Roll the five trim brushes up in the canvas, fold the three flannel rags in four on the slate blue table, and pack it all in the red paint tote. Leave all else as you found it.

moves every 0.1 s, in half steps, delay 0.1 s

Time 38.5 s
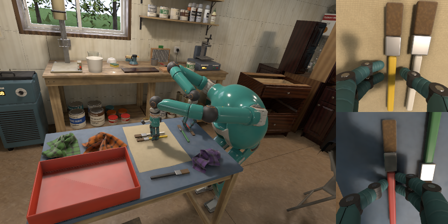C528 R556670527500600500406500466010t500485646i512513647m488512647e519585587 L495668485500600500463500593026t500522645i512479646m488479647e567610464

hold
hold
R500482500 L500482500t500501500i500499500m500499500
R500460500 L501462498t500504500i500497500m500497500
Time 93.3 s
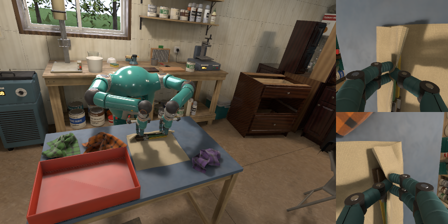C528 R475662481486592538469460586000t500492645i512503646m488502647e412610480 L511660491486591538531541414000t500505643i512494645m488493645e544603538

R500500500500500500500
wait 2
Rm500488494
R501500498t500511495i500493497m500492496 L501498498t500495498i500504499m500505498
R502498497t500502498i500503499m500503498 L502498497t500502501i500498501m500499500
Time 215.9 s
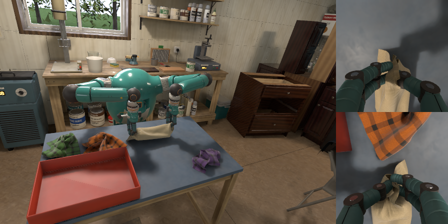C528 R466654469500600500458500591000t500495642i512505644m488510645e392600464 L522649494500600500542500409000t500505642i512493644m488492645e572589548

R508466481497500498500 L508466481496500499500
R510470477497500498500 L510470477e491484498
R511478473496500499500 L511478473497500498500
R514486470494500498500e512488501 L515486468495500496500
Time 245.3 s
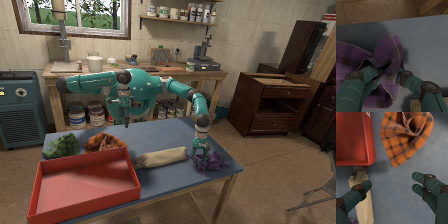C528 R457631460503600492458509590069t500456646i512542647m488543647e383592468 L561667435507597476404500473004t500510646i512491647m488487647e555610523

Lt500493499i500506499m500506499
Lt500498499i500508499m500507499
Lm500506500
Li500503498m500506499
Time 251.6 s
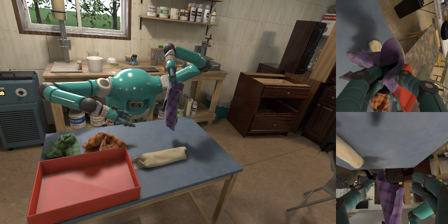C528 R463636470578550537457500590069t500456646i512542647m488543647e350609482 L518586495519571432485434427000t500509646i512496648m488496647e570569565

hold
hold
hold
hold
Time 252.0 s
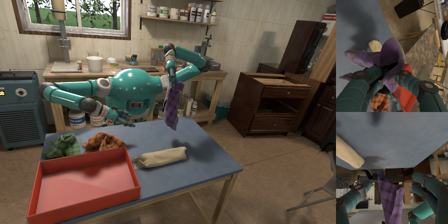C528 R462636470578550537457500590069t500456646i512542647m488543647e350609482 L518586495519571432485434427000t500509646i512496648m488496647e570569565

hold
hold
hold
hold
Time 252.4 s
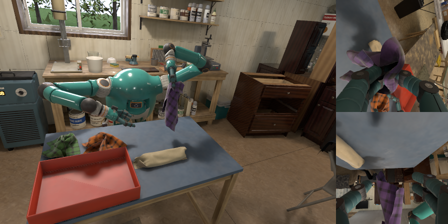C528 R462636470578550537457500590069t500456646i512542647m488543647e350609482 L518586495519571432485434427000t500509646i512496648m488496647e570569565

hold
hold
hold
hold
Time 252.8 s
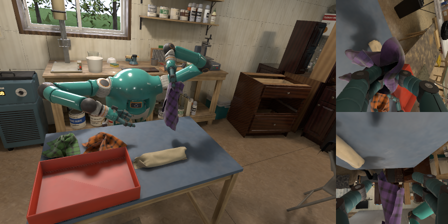C528 R462636470578550537457500590069t500456646i512542647m488543647e350609482 L518586495519571432485434427000t500509646i512496648m488496647e570569565

hold
hold
hold
hold
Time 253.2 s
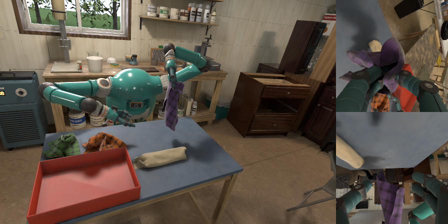C528 R462636470578550537457500590069t500456646i512542647m488543647e350609482 L518586495519571432485434427000t500509646i512496648m488496647e570569565

hold
hold
hold
hold
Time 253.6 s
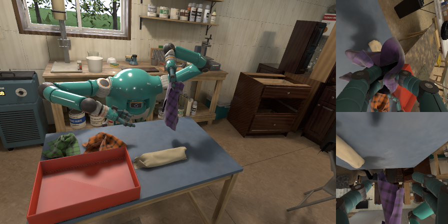C528 R462636470578550537457500590069t500456646i512542647m488543647e350609482 L518586495519571432485434427000t500509646i512496648m488496647e570569565

hold
hold
hold
hold
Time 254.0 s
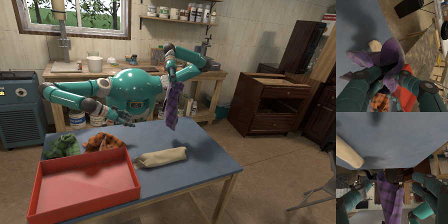C528 R462636470578550537457500590069t500456646i512542647m488543647e350609482 L518586495519571432485434427000t500509646i512496648m488496647e570569565

hold
hold
hold
hold
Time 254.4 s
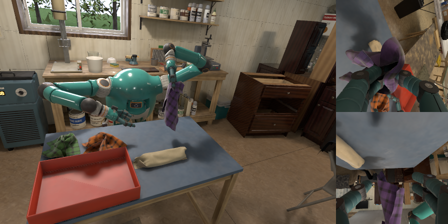C528 R462636470578550537457500590069t500456646i512542647m488543647e350609482 L518586495519571432485434427000t500509646i512496648m488496647e570569565

hold
R504500501501500498500 L500496500500504500500
R509500502502500497500t500501500i500499500m500499500 L499494502500510500500
R516498502503500492500i500500499 L499492502500516500500
R520498503505500491500e505524491 L500490503500520500500
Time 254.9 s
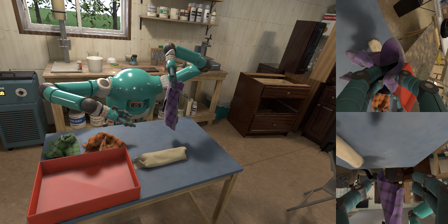C528 R464636471579548538457500590069t500456646i512542647m488543647e351610481 L518585495516571431481434428000t500509646i512496648m488496647e571570566

R523500503505500491500e510528487 L500488503500520500500
R522500502505500491500i500499500e510524487 L498488503500520500500
R523498503504500488500t500501500i500500501m500499500e510524490 L498488503500522500500
R523498503504500488500i500499501e510528490 L499488502499522502500
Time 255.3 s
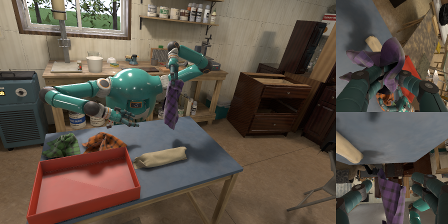C528 R468636471582542539457500590068t500456646i512542646m488542647e352614479 L517583495507571430472434431000t500509646i512496648m488496647e573572568

R523498503505500491500t500504499i500497500m500497500e510528490 L500488503499522502500
R522498502505500491500t500500499i500499500m500499500e513530490 L498490503500522500500
R523500503505500491500t500501500e513530490 L499488502500522500500
R523500503505500491500e512532491 L499488502500522500500
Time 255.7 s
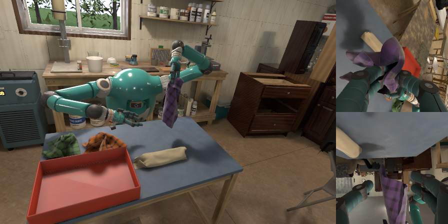C528 R474635472585533541457500590065t500458645i512540647m488541647e356622476 L517580496493570429460433437000t500509646i512496648m488496647e576575571

R522498505506500489500e513534493 L499490502500522500500
R522498502506500489500t500501500i500499500m500499500e512534494 L498488503500520500500
R522500502505500491500e516532492 L499490502500520500500
R523500503503500490500e515534494 L499490502500522500500
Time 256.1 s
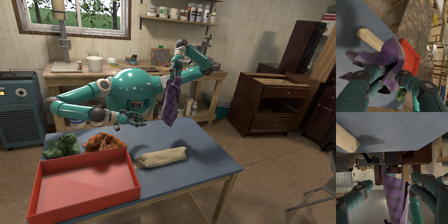C528 R478635473587526542457500590064t500459645i512541647m488541647e358627475 L516578496483571431451433444000t500509646i512496648m488496647e577576573

R522500505503500490500e517536495 L499488502500522500500
R523498503505500491500e517534495 L498488503500522500500
R523498503506500489500i500499500m500499500e519534495 L499488502500522500500
R522500502506500489500e517536498 L499490502500522500500
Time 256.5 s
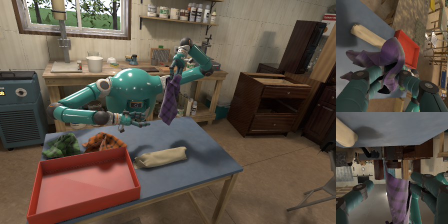C528 R483634474588519543456500590064t500459645i512540647m488540647e362635473 L515576497472571435442433452000t500509646i512496648m488496647e578578573

R522500502505500491500t500504500i500497500m500497500e521538499 L499490502502522501500
R523500503505500491500t500501500i500499500m500499500e521538499 L499488502502522501500
R522498505505500491500t500504500i500497500m500497500e524536499 L497488500500520500500
R522498505505500491500t500499500i500500499m500499500e523536500 L497490500500520500500
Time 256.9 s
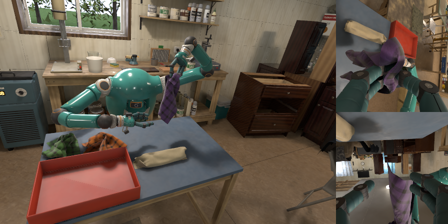C528 R488634474590509543456500590060t500461645i512538647m488538647e368644473 L515573497461571441435433464000t500509646i512496648m488496647e579580571

R519498502503500492500t500499500i500501500m500501500e519532502 L498492503500518500500
R513502500502500494500i500501500m500501500e516526502 L499494502500512500500
R507500501e509514502
L500498500500502500500
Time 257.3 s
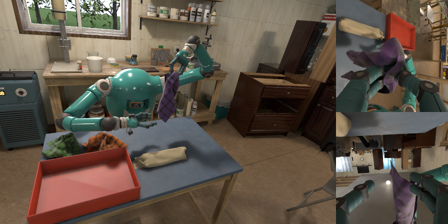C528 R492634475590504544456500590060t500461645i512538646m488538647e371649473 L514571498455571446431434471000t500509646i512496648m488496647e578580569

hold
hold
hold
hold
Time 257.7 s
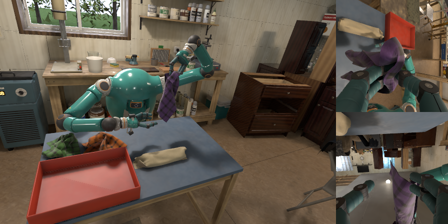C528 R492634475590504544456500590060t500461645i512538646m488538647e371650473 L514571498454571446431434471000t500509646i512496648m488496647e578580569

hold
hold
hold
hold
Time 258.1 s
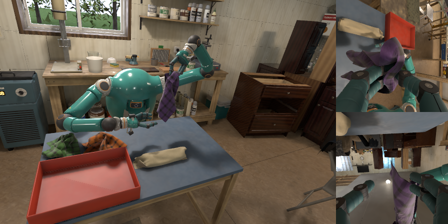C528 R492634475590504544456500590060t500461645i512538646m488538647e371650473 L514571498454571446431434471000t500509646i512496648m488496647e578580569

hold
hold
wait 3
R505500504t500501500i500499500m500499500
R512500507t500505500i500496500m500496500e513512500
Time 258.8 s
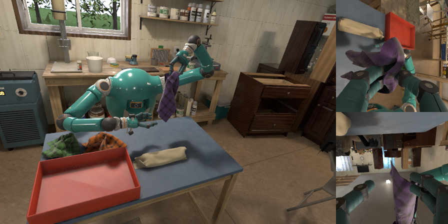C528 R492634475590504544456500590060t500461645i512538646m488538647e371650473 L514571498454571446431434471000t500509646i512496648m488496647e578580569

R523502510t500503500i500497500m500497500e523522500
R528502512t500506500i500496500m500496500e528524500
R530502514t500513497i500490498m500490498
R529500515t500505500i500495500m500495500
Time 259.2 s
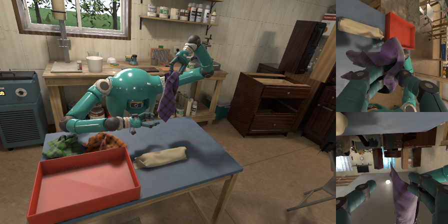C528 R496634477590504544456500590053t500465645i512535647m488535647e376653473 L514571498454571446431434471000t500509646i512496648m488496647e578580569

R530502516i500499500m500499500
R532502515t500505500i500496500m500496500
R528502512t500501500i500499500m500499500
R524502511t500508498i500494499m500493499
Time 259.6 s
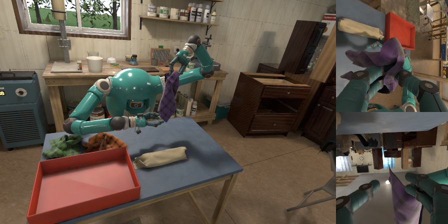C528 R503634480590504544456500590041t500471645i512530646m488530646e381654472 L514571498454571446431434471000t500509646i512496648m488496647e578580569

R524500511t500501501i500498501m500498501
R524500511t500502501i500496501m500496501e516492492
R520500511t500499501i500500501m500500501
R513500506t500507499i500494499m500494499
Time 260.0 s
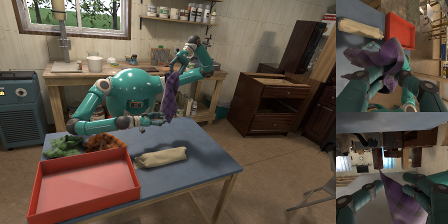C528 R509634483590504544456500590032t500476645i512525647m488525647e386653470 L514571498454571446431434471000t500509646i512496648m488496647e578580569

R508500503t500501500i500498500m500498500
Rt500504499i500496499m500496499
Rt500505499i500495499m500495499
Rt500504499i500497499m500496499
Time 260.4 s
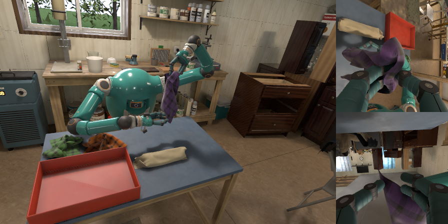C528 R510634484590504544456500590025t500479645i512522646m488521646e387653470 L514571498454571446431434471000t500509646i512496648m488496647e578580569

Rt500501500m500498500
hold
Rt500502500i500498500m500498500
Rt500509497i500493499m500493498
Rt500516493i500487496m500487495
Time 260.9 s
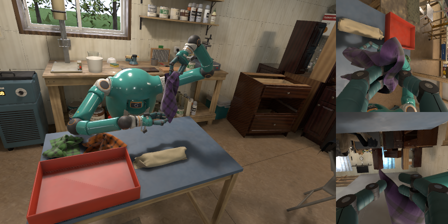C528 R510634484590504544456500590018t500483644i512518645m488518646e387653470 L514571498454571446431434471000t500509646i512496648m488496647e578580569

Rt500517493i500486496m500486495
Rt500512495i500489496m500489496
Rt500507498i500493498m500492498
Rt500507498i500494499m500491498
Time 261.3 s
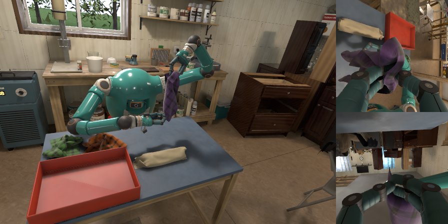C528 R510634484590504544456500590000t500497639i512505642m488508643e387653470 L514571498454571446431434471000t500509646i512496648m488496647e578580569

hold
Rt500509496i500494498m500490496
Rt500510496i500493498m500489496
hold
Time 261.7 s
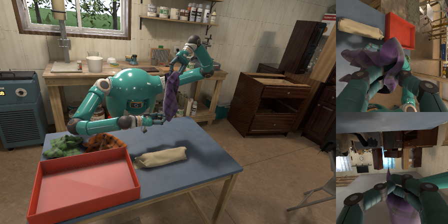C528 R510634484590504544456500590000t500498640i512504643m488508644e387653470 L514571498454571446431434471000t500509646i512496648m488496647e578580569

Ri500493497m500488495
Rt500511495i500492497m500487495
Ri500491496
Rt500511494m500487494
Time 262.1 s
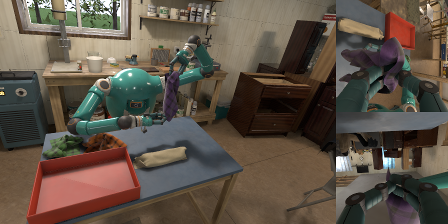C528 R510634484590504544456500590000t500498641i512504644m488507645e387653470 L514571498454571446431434471000t500509646i512496648m488496647e578580569

Rt500511494i500490496m500486494
hold
hold
Rt500512493
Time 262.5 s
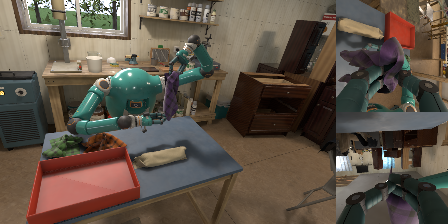C528 R510634484590504544456500590000t500499641i512503644m488506645e387653470 L514571498454571446431434471000t500509646i512496648m488496647e578580569

Ri500490495m500486493
hold
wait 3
Re495490496
Re489470489
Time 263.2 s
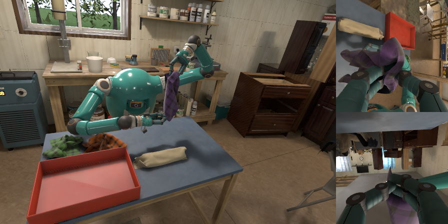C528 R510634484590504544456500590000t500499641i512503644m488506645e387653470 L514571498454571446431434471000t500509646i512496648m488496647e578580569

Re484454485
Re486450486
R500498500e490452487
Re491456488 L500502500
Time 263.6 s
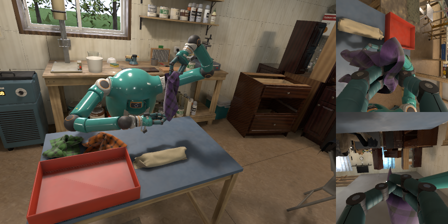C528 R510634484590504544456500590000t500499641i512503644m488506645e385645467 L514571498454571446431434471000t500509646i512496648m488496647e578580569

Re493456489
Re493458492
Re497470495
hold
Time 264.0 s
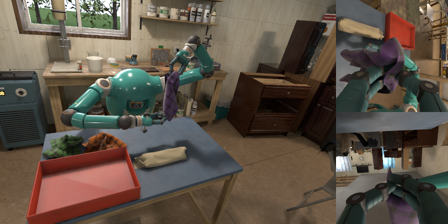C528 R510634484590504544456500590000t500499641i512503644m488506645e383636465 L514571498454571446431434471000t500509646i512496648m488496647e578580569

hold
hold
hold
hold
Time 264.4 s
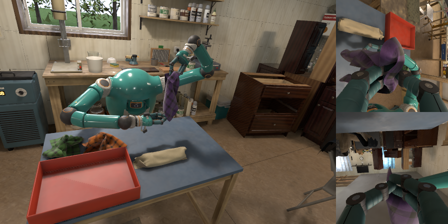C528 R510634484590504544456500590000t500499641i512503644m488506645e383634465 L514571498454571446431434471000t500509646i512496648m488496647e578580569

Rt500506497i500496498m500492496
Rt500482504i500518503m500514502
Rt500457505i500537504m500535502
Rt500453503i500542502m500541501
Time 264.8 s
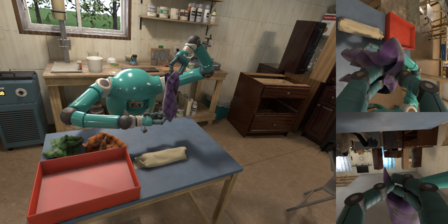C528 R510634484590504544456500590004t500490644i512511646m488512646e383634465 L514571498454571446431434471000t500509646i512496648m488496647e578580569

Rt500467500i500532499m500532499
hold
Ri500508499
Rt500498500i500503500m500503500
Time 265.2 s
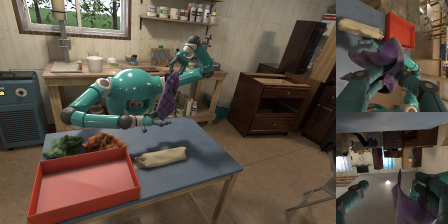C528 R510634484590504544456500590082t500450646i512549646m488549646e383634465 L514571498454571446431434471000t500509646i512496648m488496647e578580569

hold
hold
hold
hold
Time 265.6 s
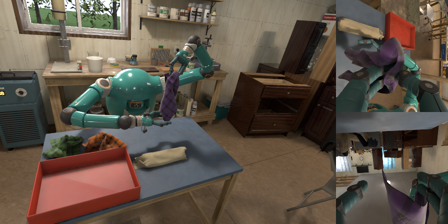C528 R510634484590504544456500590085t500449646i512551647m488551647e383634465 L514571498454571446431434471000t500509646i512496648m488496647e578580569

hold
hold
hold
hold
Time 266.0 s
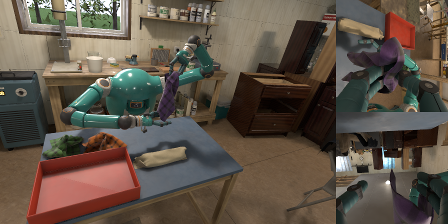C528 R510634484590504544456500590085t500449646i512551647m488551647e383634465 L514571498454571446431434471000t500509646i512496648m488496647e578580569

hold
hold
hold
hold
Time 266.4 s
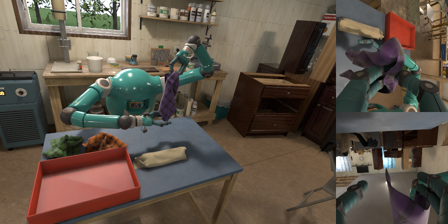C528 R510634484590504544456500590085t500449646i512551647m488551647e383634465 L514571498454571446431434471000t500509646i512496648m488496647e578580569

hold
hold
hold
hold
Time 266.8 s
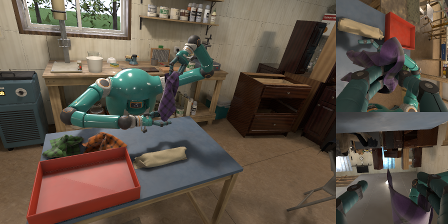C528 R510634484590504544456500590085t500449646i512551647m488551647e383634465 L514571498454571446431434471000t500509646i512496648m488496647e578580569

hold
hold
Rt500507500i500495500m500495500
hold
